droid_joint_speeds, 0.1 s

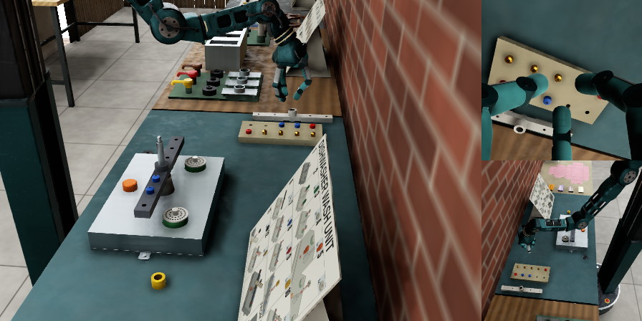R joints -9 29 72 -19 -66 -150, 600 46 978, 0 0 -100, -95 32 0, 30, tips 0 -23 152, 20 12 153, -20 12 152. Torso joints 839. Base. Camera 335 -1260 1504, 9 87 -49, 99 -10 0

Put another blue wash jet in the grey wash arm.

[-0.43, 0.24, -0.47, -0.05, 0.20, 0.06, 0.80, 0.000, 0.000, 0.000, 0.000, 0.000, 0.000, 0.000, 0.000, 0.000, 0.000, 0.000, 0.000, 0.00]
